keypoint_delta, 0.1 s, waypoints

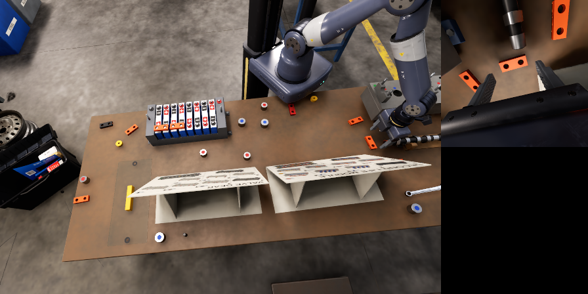R 591 842 440, 0 100 0, 15 0 -99, 76. Base. Camera 1756, -6 90 44, 100 7 0

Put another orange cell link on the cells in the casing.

R500503499501501500501500500 B500500500
